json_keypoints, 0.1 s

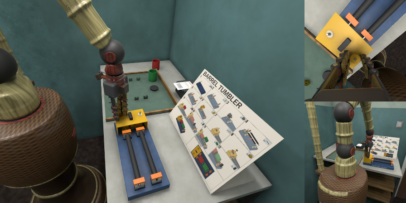R 436 -57 117, 1 0 -100, -59 -80 -1, 32. Base. Camera 461 -590 604, 17 77 -62, 98 -18 4
{"arm": {"points": [434.7, -56.9, 236.5, 451.0, -35.8, 116.7, 420.3, -77.3, 116.3]}, "base": [0.0, 0.0, 0.000]}

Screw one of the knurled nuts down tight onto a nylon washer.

{"arm": {"points": [434.9, -55.7, 236.0, 438.9, -30.4, 115.9, 430.9, -81.5, 116.0]}}
